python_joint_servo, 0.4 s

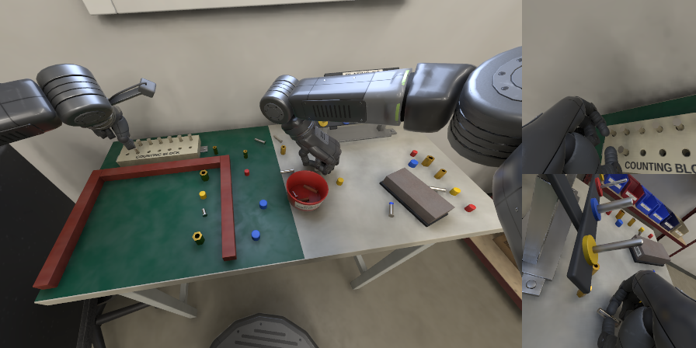R joints 116 5 -116 74 100 -106 158, 535 -88 -2, 0 0 -100, -10 -99 0, 0, tips 17 36 105, 19 54 107, 7 44 70, -10 40 62, -21 40 56. L joints 132 68 -119 114 58 -84 89, 519 403 64, 7 7 -100, -74 -67 -10, 6, tips 17 -32 106, 18 -63 107, 6 -43 74, -10 -40 65, -21 -39 59. Torso joints 178. Base. Camera 162 12 405, 64 9 -77, 12 -99 -2
right.servo_j([2.023, 0.079, -2.028, 1.291, 1.741, -1.854, 2.757])
right.gripper.move(0.000)
right.move_thumb(0.017, 0.036, 0.105)
right.move_index(0.019, 0.054, 0.107)
right.move_middle(0.007, 0.044, 0.070)
right.move_ring(-0.010, 0.040, 0.062)
right.move_little(-0.021, 0.040, 0.056)
left.servo_j([2.308, 1.183, -2.083, 1.993, 1.016, -1.470, 1.545])
left.gripper.move(0.006)
left.move_thumb(0.017, -0.032, 0.106)
left.move_index(0.018, -0.063, 0.107)
left.move_middle(0.006, -0.043, 0.074)
left.move_ring(-0.010, -0.040, 0.065)
left.move_little(-0.021, -0.039, 0.059)
torso.move(0.178)
base.move(0.000, 0.000, 0.000)

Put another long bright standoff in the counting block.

right.servo_j([2.085, 0.210, -2.033, 1.442, 1.702, -1.840, 2.700])
right.move_thumb(0.018, 0.041, 0.104)
right.move_index(0.020, 0.049, 0.105)
right.move_middle(0.007, 0.044, 0.065)
right.move_ring(-0.010, 0.041, 0.057)
right.move_little(-0.021, 0.040, 0.052)
left.servo_j([2.308, 1.182, -2.082, 1.994, 1.016, -1.472, 1.546])
left.move_thumb(0.017, -0.031, 0.106)
left.move_ring(-0.010, -0.040, 0.066)
left.move_little(-0.021, -0.039, 0.060)
